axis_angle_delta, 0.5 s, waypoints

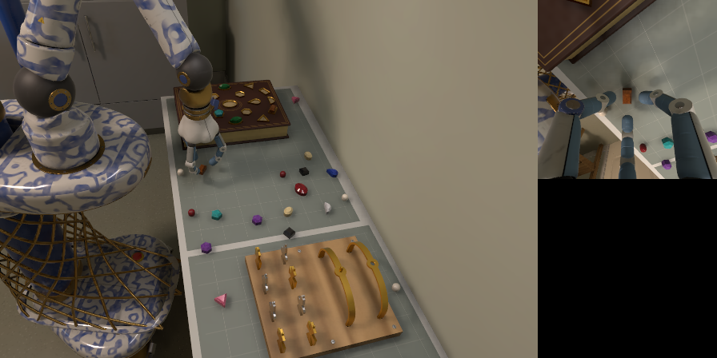R 366 39 36, 0 0 -100, 73 -68 0, 38, tips 0 -27 147, 24 13 146, -23 14 147. Base. Camera 545 -653 711, -1 70 -72, 99 8 7

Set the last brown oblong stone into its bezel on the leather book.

position: 0.0 0.0 -1.6; rotation: 0.13 -0.25 0.96 0.1; gripper: 2.5; thumb: 0.0 0.8 0.0; index: -0.5 -0.3 0.0; middle: 0.7 -0.4 0.0
base: 0.0 0.0 0.0
